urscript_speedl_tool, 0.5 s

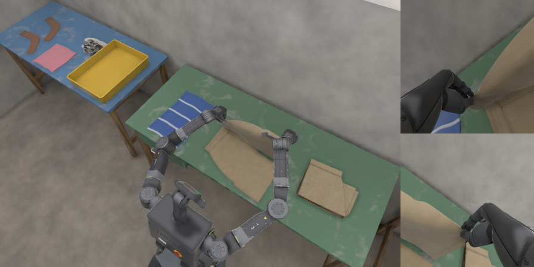R 401 1387 848, 14 97 18, 57 -23 79, 0, tips 16 37 125, 22 49 125, 7 49 125, -12 47 122, -28 49 109. L 64 1497 1102, 13 97 18, -58 22 -79, 0, tips 14 -36 125, 22 -50 126, 4 -49 126, -12 -46 122, -28 -49 109. Base. Camera 2458, -5 83 55, 100 6 0

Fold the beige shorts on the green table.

speedl(in_tool([0.000, -0.152, 0.013, -0.17, 0.01, 0.01]), a=5) # right
rq_move(255) # right
set_thumb([0.000, 0.000, 0.000]) # right
set_index([0.000, 0.000, 0.000]) # right
set_middle([0.000, 0.000, 0.000]) # right
set_ring([0.000, 0.000, 0.000]) # right
set_little([0.000, 0.000, 0.000]) # right
speedl(in_tool([0.002, 0.085, 0.001, 0.16, -0.01, 0.00]), a=5) # left
rq_move(255) # left
set_thumb([0.000, 0.000, 0.000]) # left
set_index([0.000, 0.000, 0.000]) # left
set_middle([0.000, 0.000, 0.000]) # left
set_ring([0.000, 0.000, 0.000]) # left
set_little([0.000, 0.000, 0.000]) # left
set_base([0.000, 0.000, 0.000])
